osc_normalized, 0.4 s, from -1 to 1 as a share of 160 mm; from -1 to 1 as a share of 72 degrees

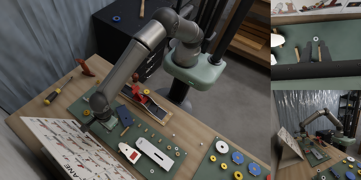R 666 -49 881, 0 0 -100, 0 -100 0, 18. Base. Camera 846 237 1639, -46 -34 -82, -62 78 3

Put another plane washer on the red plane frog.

[0.003, -0.002, -0.026, 0.000, 0.000, -0.002, 0.67, 0.000, 0.000, 0.000]
